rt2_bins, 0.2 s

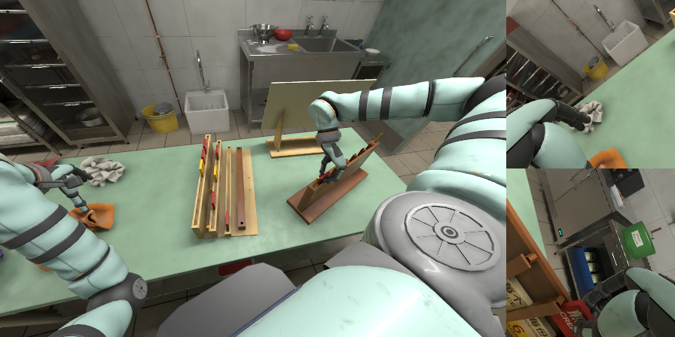R 272 -403 191, -4 24 -97, -99 -15 0, 3, tips 13 31 104, 20 47 105, 5 47 105. L 484 199 238, 0 0 -100, -100 0 0, 81, tips 13 10 103, 18 -89 104, 3 -90 105. Base. Head -29 46. Camera 107 -41 605, 55 -33 -77, -48 -88 4

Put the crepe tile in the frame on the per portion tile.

0 128 128 129 128 128 128 255 128 121 130 129 133 130 128 132 130 128 128 128 128 128 128 0 128 128 128 128 128 128 128 128 128 128 128 128 128 128
